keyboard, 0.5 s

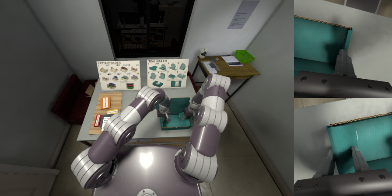R 329 809 400, -7 99 -12, -100 -8 -5, 43. L 125 792 385, 2 100 -9, -100 2 -7, 0. Base. Camera 871, 0 80 61, 100 0 0

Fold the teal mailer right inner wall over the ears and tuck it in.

R> d6 f3 w1 i1 q1 l6 x12
